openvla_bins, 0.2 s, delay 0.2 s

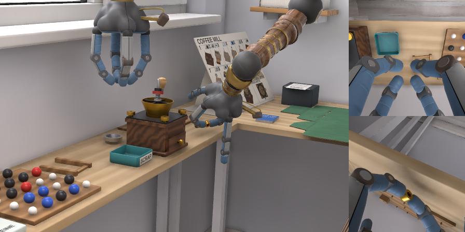R 99 31 1808, -36 61 71, -86 9 -50, 12, tips 0 -16 162, 131 0 170, -1 16 162, -120 0 175. L -128 -92 1381, -4 97 22, 32 22 -92, 25, tips 0 22 179, 22 0 179, 0 -22 179, -22 0 179. Camera 461, 4 -97 -23

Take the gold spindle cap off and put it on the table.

128 127 128 154 125 144 0 128 128 128 126 128 129 128 128 128 128 128 128 128 128 128 128 128 128 33 128 128 128 128 128 128 128 128 128 128 128 128
